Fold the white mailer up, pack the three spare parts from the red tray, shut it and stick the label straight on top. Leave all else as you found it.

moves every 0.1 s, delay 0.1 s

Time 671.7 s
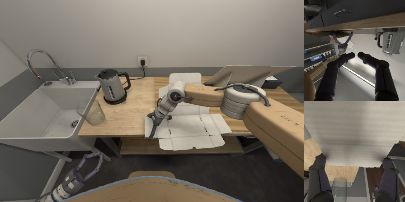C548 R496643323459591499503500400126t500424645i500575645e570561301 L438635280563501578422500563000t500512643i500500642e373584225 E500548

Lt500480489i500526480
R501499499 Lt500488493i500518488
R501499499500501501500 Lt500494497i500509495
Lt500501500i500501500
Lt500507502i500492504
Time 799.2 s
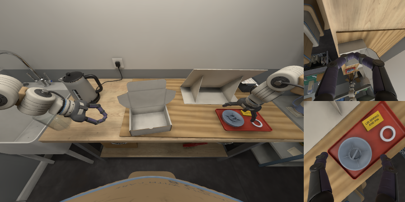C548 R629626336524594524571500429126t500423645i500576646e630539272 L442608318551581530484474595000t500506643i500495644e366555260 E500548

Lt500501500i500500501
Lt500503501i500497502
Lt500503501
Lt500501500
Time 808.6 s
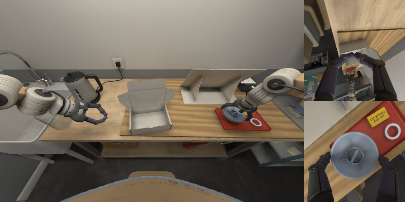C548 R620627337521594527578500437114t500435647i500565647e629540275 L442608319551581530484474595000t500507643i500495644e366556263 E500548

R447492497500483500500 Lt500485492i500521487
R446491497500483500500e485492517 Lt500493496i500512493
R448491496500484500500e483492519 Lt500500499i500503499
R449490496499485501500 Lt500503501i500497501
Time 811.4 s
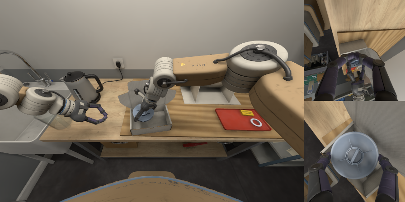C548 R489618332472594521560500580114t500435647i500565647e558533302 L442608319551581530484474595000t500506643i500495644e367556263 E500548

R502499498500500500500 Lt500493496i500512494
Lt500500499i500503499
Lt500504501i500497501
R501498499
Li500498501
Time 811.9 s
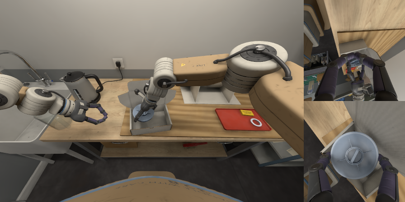C548 R489618332473594520560500580114t500435647i500565647e558533302 L442608319551581530484474595000t500509643i500493645e367556263 E500548

Lt500493497i500509496
Lt500484493i500521488
Lt500480489i500527482
Rt500510502i500480503 Lt500486492i500521487
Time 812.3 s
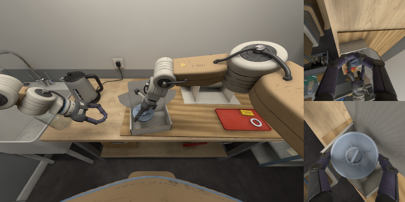C548 R489618332473594521560500580114t500435647i500565647e558533302 L442608319551581530484474595000t500506643i500495644e367556263 E500548

Lt500493497i500512494
Lt500500499i500503499
Lt500504502i500497502
Lt500503501
hold
Lt500494497i500508496
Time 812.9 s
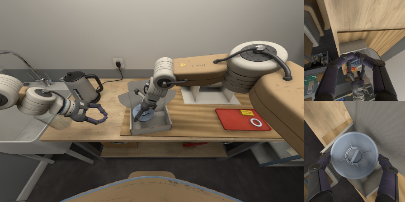C548 R489618332473594521560500580114t500434647i500565647e558533302 L442608319551581530484474595000t500509644i500492645e367556263 E500548

Lt500485493i500521488
Lt500480489i500528481
Lt500487493i500520488
Lt500494497i500511495
Lt500501500i500501500
Lt500504501i500497501
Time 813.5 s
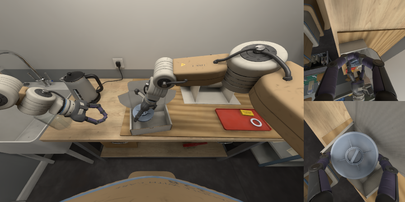C548 R489618332473594521560500580114t500434647i500565647e558533302 L442608319551581530484474595000t500506643i500494644e367556263 E500548

R502499499 Li500497501
R502510499 Lt500500499i500501500
R502525498500501500500 Lt500489495i500515492
R502531499 Lt500481490i500527483
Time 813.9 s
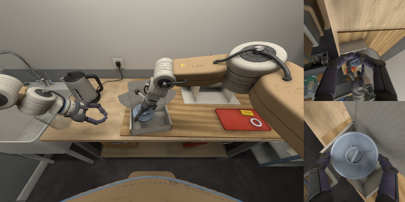C548 R490621332473594520560500580114t500434647i500565647e557537302 L442608319551581530484474595000t500508643i500493645e367556263 E500548

R503530499
R502527499 Lt500490495i500516491
R501525498 Lt500497499i500507497
R502519498 Lt500504502i500497502
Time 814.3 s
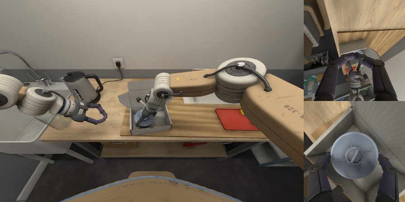C548 R490635332473594520561500579114t500434647i500565647e555545302 L442608319551581530484474595000t500506642i500495644e367556263 E500548

R501512498
R501505499
Lt500494497i500509495
Lt500485492i500522487
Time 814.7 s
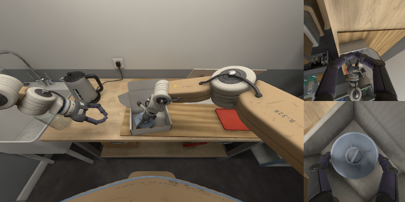C548 R490640332473594521561500580114t500434647i500565647e555548301 L442608319551581530484474595000t500509644i500492645e367556263 E500548

Lt500480489i500528482
Lt500486493i500520488
Lt500494497i500511495
R502498498 Lt500501500i500502500
R503498498 Lt500504501i500497502
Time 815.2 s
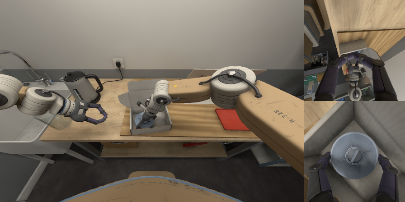C548 R490640332473594521561500580114t500434647i500565647e555548301 L442608319551581530484474595000t500506643i500495644e367556263 E500548

Li500497501
hold
Lt500493497i500509495
Lt500484493i500522488
Lt500480489i500528482
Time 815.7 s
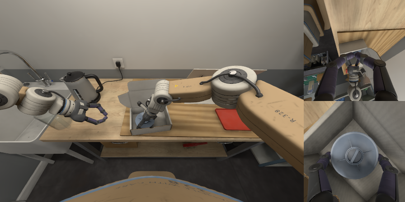C548 R490640332473594521561500580114t500434647i500565647e555548302 L442608319551581530484474595000t500508643i500494645e367556263 E500548

Lt500487493i500519488
Lt500494497i500510495
Lt500501500i500501500
Lt500504501i500497501
Li500497501
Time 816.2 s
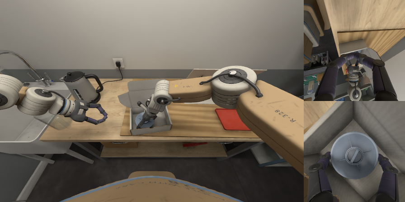C548 R490640332473594521561500580114t500434647i500565647e555548302 L442608319551581530484474595000t500508643i500493645e367556263 E500548

Lt500499500i500501500
Lt500489495i500515492
Lt500481490i500527483
Li500525484
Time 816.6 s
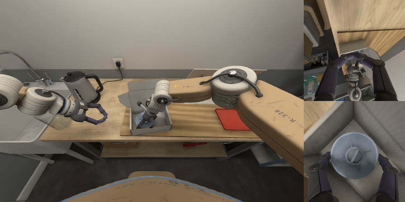C548 R490640332473594521561500580114t500434647i500565647e555548302 L442608319551581530484474595000t500505642i500495643e367556263 E500548

Lt500490495i500516492
Lt500497499i500507498
Lt500504502i500497502
Lt500504501
hold
Lt500493497i500510495
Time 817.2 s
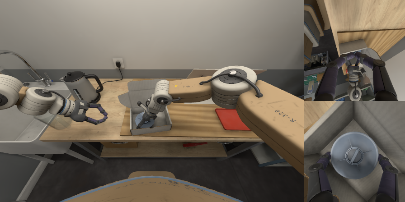C548 R490640332473594521561500580114t500434647i500565647e555548302 L442608319551581530484474595000t500509644i500492645e367556263 E500548

Lt500483492i500523487
Lt500480489i500527482
Lt500487493i500519488
Lt500494497i500510495
Lt500501500i500501500
Lt500504501i500497501
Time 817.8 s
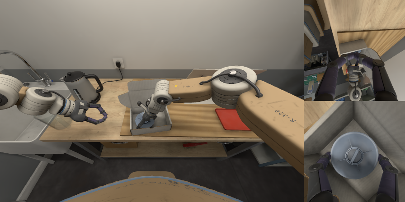C548 R490640332473594521561500580114t500434647i500565647e555548302 L442608319551581530484474595000t500506643i500494644e367556263 E500548

Li500497501
Li500498501
Lt500492497i500512495
Lt500483492i500524486
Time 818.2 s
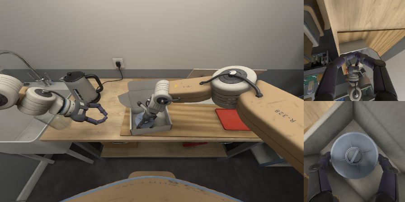C548 R490640332473594521561500580114t500434647i500565647e555548302 L442608319551581530484474595001t500509644i500492645e367556263 E500548

Lt500480489i500528482
Lt500488494i500519489
Lt500495497i500509495
Rt500505501i500489502 Lt500502500i500499500
Rt500501500i500499500 Lt500504501i500497501
Rt500498500i500502500
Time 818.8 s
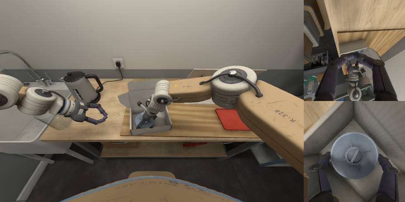C548 R490640332473594521561500580115t500434647i500565647e555548302 L442608319551581530484474595000t500507643i500494644e367556263 E500548

Rt500497500i500504500 Lt500499499i500502499
Rt500494500i500506500 Lt500488495i500516492
Lt500480490i500527483
Lt500483491i500524485
